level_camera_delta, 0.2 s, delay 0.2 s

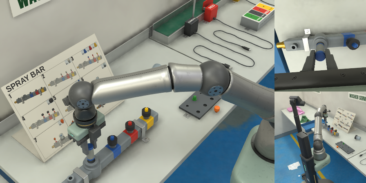R -148 906 751, 0 100 0, 66 0 75, 23. Base. Camera 1047, 0 67 75, 100 0 0

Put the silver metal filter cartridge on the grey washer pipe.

R500524500500500500493 B500500500
